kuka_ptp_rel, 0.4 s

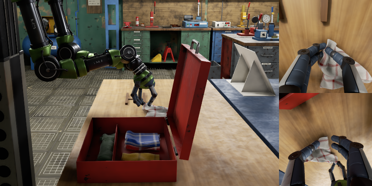R joints -19 4 98 -19 -67 -142, 545 -90 102, 3 9 -100, -96 27 0, 30, tips 0 -24 145, 12 23 146, -12 23 147. L joints -12 5 85 -9 -50 -166, 558 134 26, 0 0 -100, 100 -3 0, 0, tips 0 7 145, 12 -6 147, -12 -4 147. Torso joints 766. Base. Camera 527 -1522 545, 0 96 -27, 100 0 0

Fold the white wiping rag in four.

R: PTP_REL {A1 -3.93, A2 3.17, A3 -9.30, A4 -3.03, A5 4.16, A6 1.45}
R: GRIP(29.7)
L: PTP_REL {A1 -0.01, A2 -0.03, A3 0.05, A4 -0.01, A5 -0.01, A6 0.01}
